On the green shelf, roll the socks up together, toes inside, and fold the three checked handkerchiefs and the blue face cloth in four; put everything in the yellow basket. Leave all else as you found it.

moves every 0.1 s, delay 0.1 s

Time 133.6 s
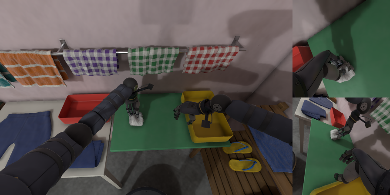C550 R549649339500600499415500553047t515516625i521578625m504578625r488578622l472581609e626582274 L488666356515580441519440422003t516461623i522442626m505443625r487447622l472445609e444606296 E500550

L500500501504500501500t500486495i499510497m500504499
L500500501505500501500t500490497i499507498m500503499r500499500l500499500
L499500502506500502500t499500500i499501499m500499500r500494500l500494500
L499501502508500502500t499505500i499497499m500496500r500492499l500493500
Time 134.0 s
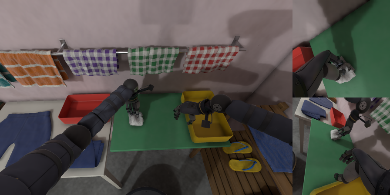C550 R549649339500600499415500553047t515516625i521578625m504578625r488578622l472581609e626582274 L488666357513584447520445419004t516461624i521442626m504443625r487447622l472445609e443607295 E500550

L500501502508501502500t499506501l500494500
L500501502507501502500t499509500i500494500m500494500r500493500l500493500
L500500502508500502500t499507500i500496500m500496500
L500500502509500502500t500506500i500495500m500495500r500494500l500493500
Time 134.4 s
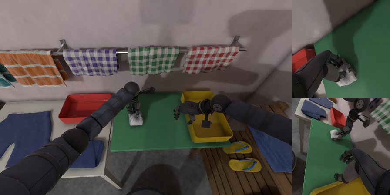C550 R549649339500600499415500553047t515516625i521578625m504578625r488578622l472581609e626582274 L488666358510590457521456413017t515469624i521437625m504437625r487437621l472436609e441609292 E500550

L499499502511500502500r500496500
L499499501512500502500t500504500i500495500m500496500r500495500l500495500e488506492
L500499501512500502500t500503500m500497500l500496500
L500499502512500503500t500504500i500495500m500495500r500495500l500495500
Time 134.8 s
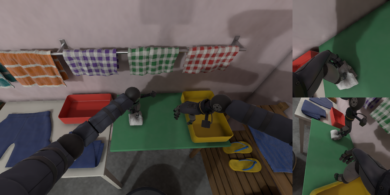C550 R549649339500600499415500553047t515516625i521578625m504578625r488578622l472581609e626582274 L488666360506596473522472407027t515475624i521432625m504432625r487432622l472430610e437612289 E500550

L500500501512500503500t500503500
L499499501512500502500t500505500i500495500m500495500r500495500l500495500
L500499501511500502500
L500497501510500503500t501506500i500495500m500495500r500496500l500496500
